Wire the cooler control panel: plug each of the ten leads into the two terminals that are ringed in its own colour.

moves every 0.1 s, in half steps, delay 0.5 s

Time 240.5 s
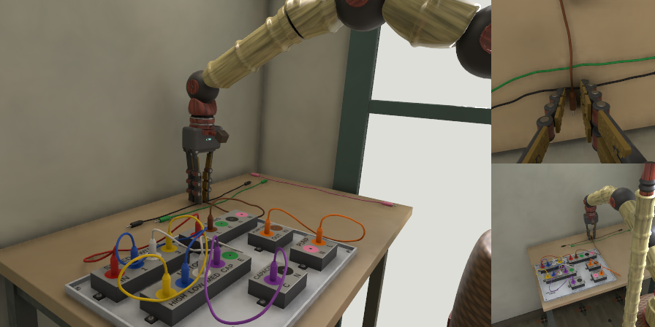C512 R475571477500600500430500429022e555457425

R504500500500500500495
R504498500500500500495
hold
hold
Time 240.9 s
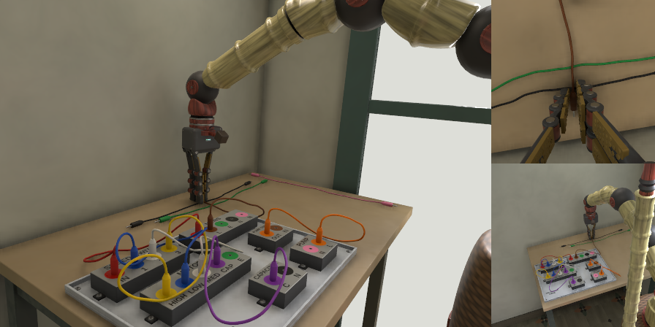C512 R475572477500600500430500429010e555457425

hold
hold
hold
hold
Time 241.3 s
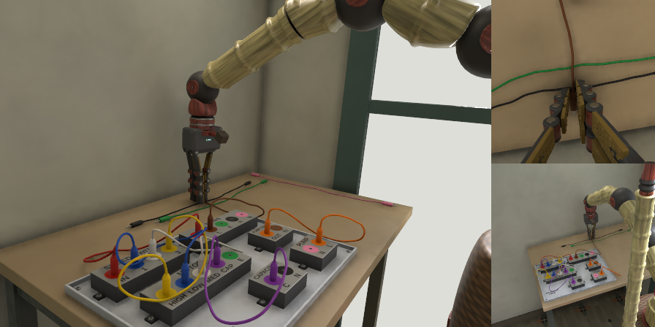C512 R475572477500600500430500429010e555457425

R509458496498492499500
R514414489496482495500
R519378485495472493500
R524374479492464489500
R527388474490452484500
R533412467490440479500
R532438465491436478500
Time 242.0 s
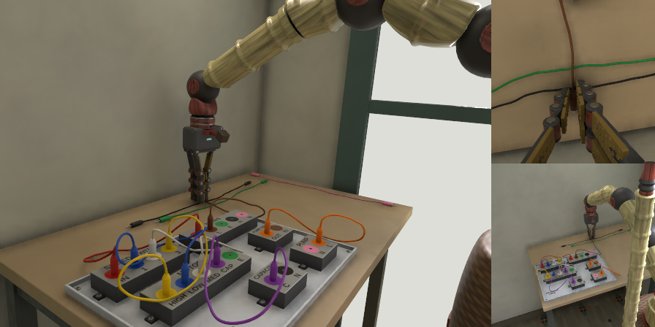C512 R475569476501600499432500427010e556455425

R532454465494434477500
R535470459499434477500
R539478455500434478500
R543486452503434477500
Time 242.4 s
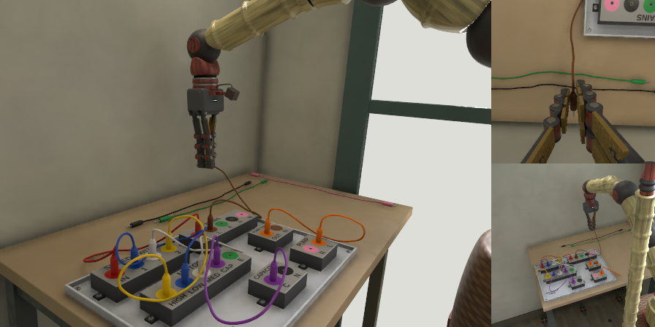C512 R480545472509599495454500411009e560446421

R543490452507434479500
R541492451508436480500
R541494451511436479500
R541496451515436481500
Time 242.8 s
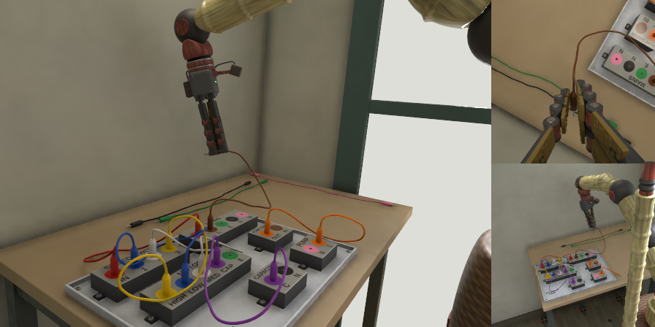C512 R487536464527596501501500400010e559443415

R541496451515436483500
R541498451516436486500
R541502451517438489500
R538510452518442491500
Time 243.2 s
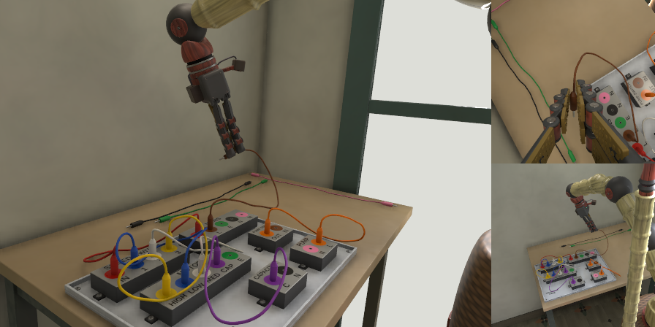C512 R495534453537590521548500413010e562434402

R537514454517444493500
R536522458518444496500
R535532459517446498500
R530546464516450499500
